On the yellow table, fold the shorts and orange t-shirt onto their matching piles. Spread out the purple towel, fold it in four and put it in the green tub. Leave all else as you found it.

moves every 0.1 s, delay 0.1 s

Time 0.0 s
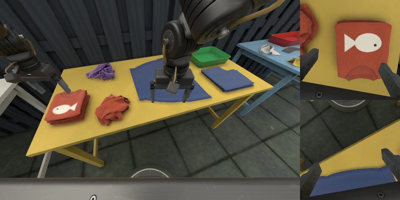C550 R516575314500600500400500500110e565469285 L389583333500600500400500499110e368495277

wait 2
L499499499
L496498498501500499500
L493497497
L491496496502501499500
L488496494502501498500e492500486
L486495492502501497500e490500482
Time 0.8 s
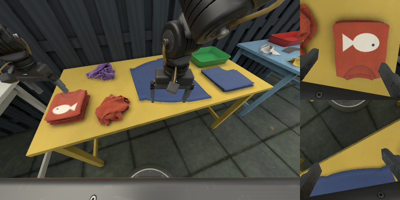C550 R516575314500600500400500500110e565469285 L387582332501600501400501500110e366495274

L485495491503501497500e489502479
L484495490503502496500e486505476
L483496488504502496500e485507474
L482497487504503495500e484508472
L483499486505504494500e483511471
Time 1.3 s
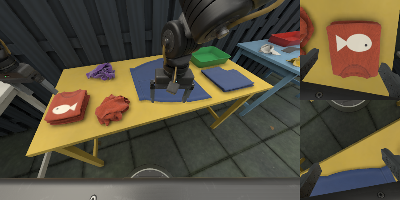C550 R516575314500600500400500500110e565469285 L379580328507600506400507503110e360497263

L485501486505505493500e482515470
L487503486506505492500e482519470
L490506486506506492500e481523469
L493508487507508491500e482526471
L497510489508509490500e482530474
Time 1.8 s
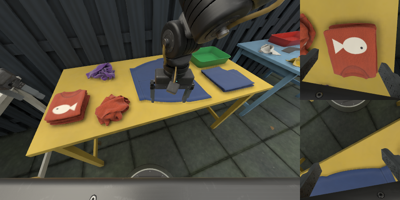C550 R516575314500600500400500500110e565469285 L372580321521597515403519512110e351505248

L502512491509511490500e483534477
L508514494510512489500e484538481
L513516497510514489500e485541485
L518515501511516489500e487542492
L525514504513518489500e489544497
